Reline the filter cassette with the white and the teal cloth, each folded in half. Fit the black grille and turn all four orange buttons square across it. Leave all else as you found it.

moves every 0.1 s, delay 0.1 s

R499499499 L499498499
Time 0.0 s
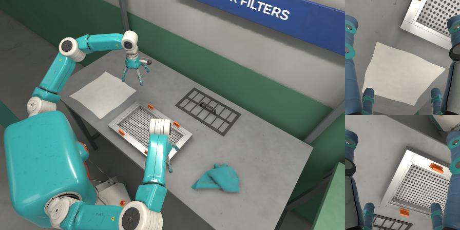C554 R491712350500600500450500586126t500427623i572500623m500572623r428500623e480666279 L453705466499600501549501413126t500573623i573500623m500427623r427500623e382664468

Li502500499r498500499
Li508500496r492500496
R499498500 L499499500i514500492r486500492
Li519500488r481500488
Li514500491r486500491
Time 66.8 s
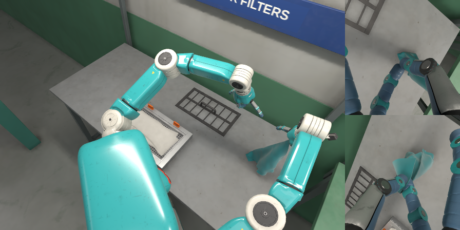C554 R619684352527591530426540446000t500500623i575500622m500507628r425500622e562656281 L582684398536591520572460556000t500505622i586500616m500494622r414500616e498646420

hold
hold
Lr499500499
hold
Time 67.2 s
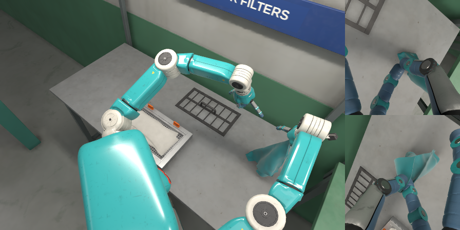C554 R619684352527591530426540446000t500500623i575500622m500507628r425500622e562656281 L582684398536591520572460556000t500505622i586500616m500494622r413500616e498646420

hold
Lr501500500
hold
hold
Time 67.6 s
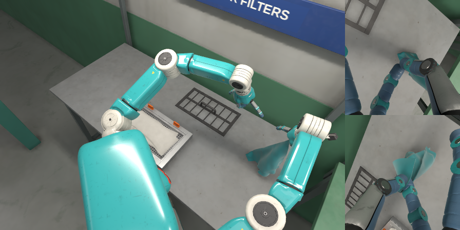C554 R619684352527591530426540446000t500500623i575500622m500507628r425500622e562656281 L582684398536591520572460556000t500505622i586500616m500494622r414500616e498646420

hold
hold
Lm500504499
Lt500497499
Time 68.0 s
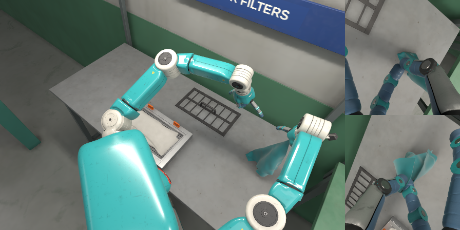C554 R619684352527591530426540446000t500500623i575500622m500507628r425500622e562656281 L582684398536591520572460556000t500505622i586500616m500494622r414500616e498646420

Lm500504498
hold
hold
hold
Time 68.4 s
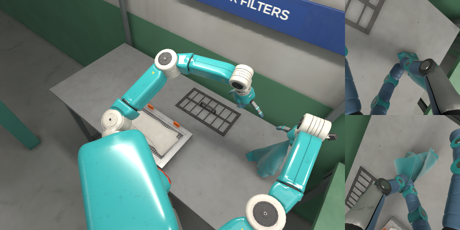C554 R619684352527591530426540446000t500500623i575500622m500507628r425500622e562655281 L582684398536591520572460556000t500504623i586500616m500494622r414500616e498646420

hold
hold
hold
hold
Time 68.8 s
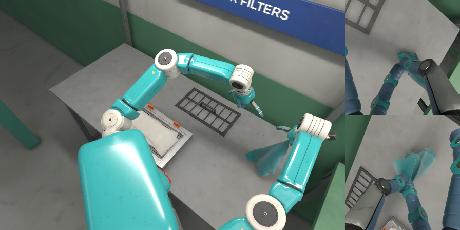C554 R619684352527591530426540446000t500500623i575500622m500507628r425500622e562655281 L582684398536591520572460556000t500504623i586500616m500494622r414500616e498646420

Lm500503498
Lt500498498
hold
hold
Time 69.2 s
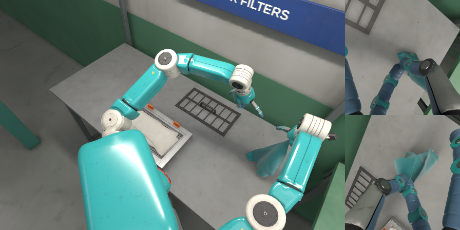C554 R619684352527591530426540446000t500500623i575500622m500507628r425500622e562656281 L582684398536591520572460556000t500504622i586500616m500494622r414500616e498646420

Lt500498499
hold
hold
hold
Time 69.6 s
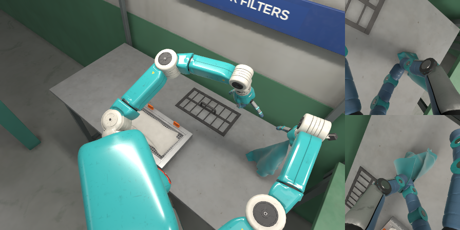C554 R619684352527591530426540446000t500500623i575500622m500507628r425500622e562656281 L583684398536591520572460556000t500505622i586500616m500494622r414500616e498646420

hold
hold
hold
hold
hold
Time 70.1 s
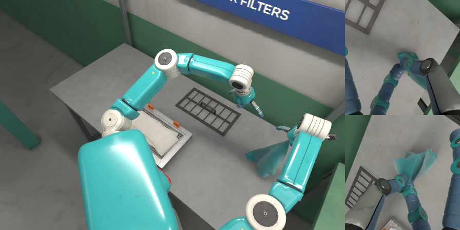C554 R619684352527591530426540446000t500500623i575500622m500507628r425500622e562656281 L582684398536591520572460556000t500505622i586500616m500494622r414500616e498646420

hold
hold
hold
Lt500497499
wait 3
Lm500504498
hold
R494494498499496499500 L497501497498499499500t500502500i502500499m500499500r498500499
R489487495497491498500 L494504493496498498500t500513501i506500496m500489501r495500497
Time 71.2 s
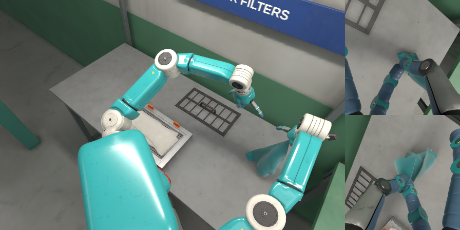C554 R619684352527591530426540446000t500500623i575500622m500507628r425500622e562656281 L582684398536591520572460556000t500504623i586500616m500494622r414500616e498646420

R484480493496487497500 L492507489495497497500t500518500i509500493m500481501r493500495
R481477493495484496500 L491509488494496496500t500519500i508500494m500481501r492500494
R481477492494482496500 L490510487493496496500m500488500
R483480493494482496500 L490510488493496496500m500494500
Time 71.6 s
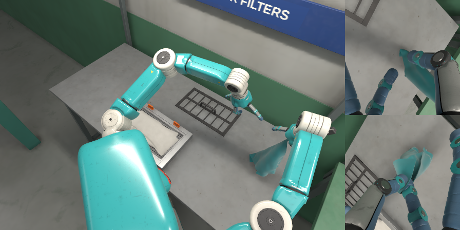C554 R613677349526592530439539431000t500500623i575500622m500507628r425500622e563651275 L580688394539591515568461562028t500521623i594500611m500479623r407500612e496647423

R485483493495482496500 L491509488493496496500
R486486494495482496500 L491508488494496497500
R489490494495482497500 L492508489494496497500
R490493495494482497500 L492508489494497497500
